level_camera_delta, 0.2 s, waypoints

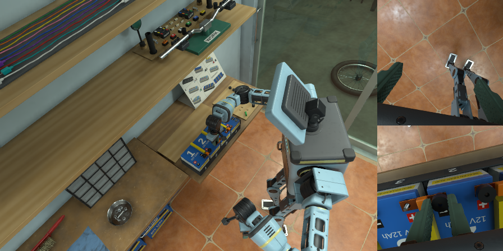R -19 1347 874, 0 100 0, -63 0 -77, 22. L 80 1245 341, 0 100 0, -5 0 100, 104. Base. Camera 1474, -11 79 60, 99 14 0

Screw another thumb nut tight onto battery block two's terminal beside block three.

R500498501500555500478 L500500500 B500500500
